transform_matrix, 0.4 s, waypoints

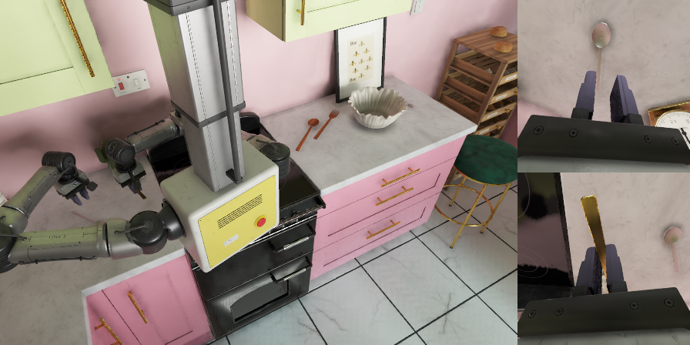R 360 169 158, 0 0 -100, -9 100 0, 10. L 436 345 161, -1 -1 -100, -33 94 0, 22. Base. Camera -648 329 1055, 59 -42 -69, -62 -79 -5
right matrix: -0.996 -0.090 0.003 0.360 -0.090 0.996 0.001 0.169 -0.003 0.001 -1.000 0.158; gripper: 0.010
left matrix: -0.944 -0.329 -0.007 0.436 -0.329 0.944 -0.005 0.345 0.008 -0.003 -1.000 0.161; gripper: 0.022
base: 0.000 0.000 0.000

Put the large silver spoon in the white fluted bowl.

right matrix: -0.996 -0.090 0.004 0.360 -0.090 0.996 0.002 0.169 -0.004 0.001 -1.000 0.159; gripper: 0.000
left matrix: -0.915 -0.404 0.002 0.512 -0.404 0.915 0.000 0.372 -0.002 -0.001 -1.000 0.048; gripper: 0.057
